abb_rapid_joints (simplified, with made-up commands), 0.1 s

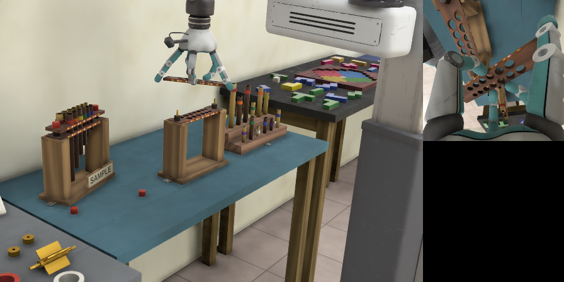R joints -5 49 104 0 27 59, 572 47 843, 0 0 -100, 59 -81 0, 45, tips 0 -31 132, 102 -33 138, 18 24 133, -18 24 133, -102 -34 138. Torso joints 770. Base. Camera -609 1001 1223, 71 -61 -34, -64 -77 5
MoveAbsJ [-5.2,49.3,103.7,-0.3,26.8,59.4], v10, fine, tool0;
g_MoveTo 44.8;
Set_thumb [0.0,-30.7,132.3];
Set_index [102.1,-33.3,138.0];
Set_middle [18.4,24.2,132.8];
Set_ring [-17.7,24.4,132.8];
Set_little [-102.1,-33.6,138.2];
Set_torso [770.3];
Set_base [0.0,0.0,0.0];

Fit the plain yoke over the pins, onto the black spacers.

MoveAbsJ [-6.6,47.5,106.4,-0.3,25.9,46.8], v150, fine, tool0;
g_MoveTo 41.5;
Set_thumb [0.0,-28.9,131.5];
Set_index [101.8,-33.3,138.2];
Set_middle [18.6,22.6,132.3];
Set_ring [-16.9,23.1,131.6];
Set_little [-104.5,-34.3,135.7];
Set_base [0.0,-0.2,0.0];
